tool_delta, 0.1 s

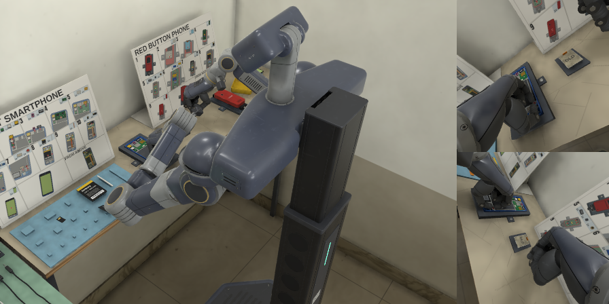R -83 1001 1404, 0 100 0, -100 0 -3, 0, tips 21 44 80, 17 48 124, 6 44 74, -10 40 66, -22 39 60. L -176 1062 1245, 5 100 4, 79 -2 -61, 0, tips 18 -36 106, 19 -55 108, 6 -44 68, -10 -42 61, -22 -40 55. Base. Camera 1078, 2 64 77, 100 -4 0

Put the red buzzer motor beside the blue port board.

R501501500t500500500i500500501m500500500r500500500l500500500 L498500500t500497499i500502499m500501500r500500499l501500500 B500500500
